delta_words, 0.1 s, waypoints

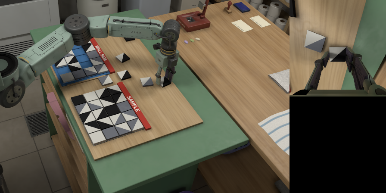R 162 1044 1166, 0 100 0, 81 0 59, 47. Base. Camera 1081, 5 70 71, 100 -8 0

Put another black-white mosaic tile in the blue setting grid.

R left 1 up 11 tipaway 0 close 6 B501501500
